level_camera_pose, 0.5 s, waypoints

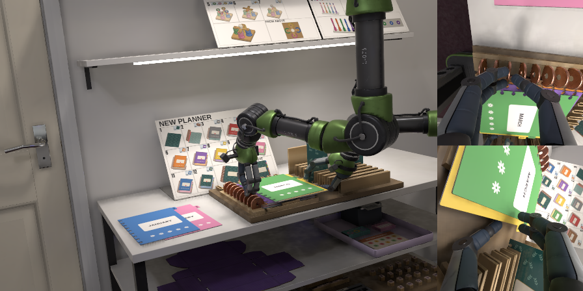R 271 457 1498, -73 55 42, -47 -84 27, 26, tips 0 -22 145, 12 21 147, -12 21 146. L 56 439 1398, 1 100 -3, -40 3 91, 4, tips 0 10 144, 12 -11 146, -12 -11 146. Base. Camera 1295, -2 21 98, 100 8 0
R568614625427555542453416527026t500500500i500500500m500500500 L514610600501600497460503591004t500500500i500500500m500500500 B500500500

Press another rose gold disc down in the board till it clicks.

R568614625427554541453416527027t500499501 L512608605501600497460503591008t500502501i500499500
